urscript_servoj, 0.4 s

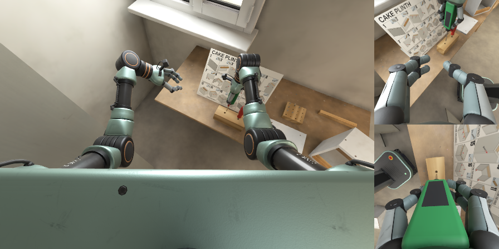R joints 31 -1 68 -1 -97 32, 581 -226 221, 1 0 -100, 85 -53 0, 35, tips 0 -27 145, 12 25 146, -12 26 146. L joints 26 -3 78 46 -90 15, 590 44 324, 15 -75 -65, -99 -16 -4, 26, tips 0 22 146, 12 -21 146, -12 -21 147. Torso joints 914. Base. Camera 116 0 893, 42 0 -91, 1 -100 0
servoj([0.5326, -0.0239, 1.1786, -0.0165, -1.7003, 0.5661]) # right
rq_move(185) # right
set_thumb([0.000, -0.027, 0.145]) # right
set_index([0.012, 0.025, 0.146]) # right
set_middle([-0.012, 0.026, 0.146]) # right
servoj([0.4529, -0.0437, 1.3653, 0.8030, -1.5739, 0.2674]) # left
rq_move(203) # left
set_thumb([0.000, 0.022, 0.146]) # left
set_index([0.012, -0.021, 0.146]) # left
set_middle([-0.012, -0.021, 0.147]) # left
set_torso([0.914])
set_base([0.000, 0.000, 0.0000])

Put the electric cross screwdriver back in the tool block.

servoj([0.5393, -0.0304, 1.1403, -0.0213, -1.6701, 0.5479]) # right
rq_move(215) # right
set_thumb([0.000, 0.016, 0.120]) # right
set_index([0.012, -0.010, 0.130]) # right
set_middle([-0.012, -0.009, 0.132]) # right
servoj([0.4520, -0.0435, 1.3668, 0.8033, -1.5741, 0.2675]) # left
rq_move(202) # left
set_index([0.012, -0.021, 0.147]) # left
set_base([0.000, 0.000, 0.0002])
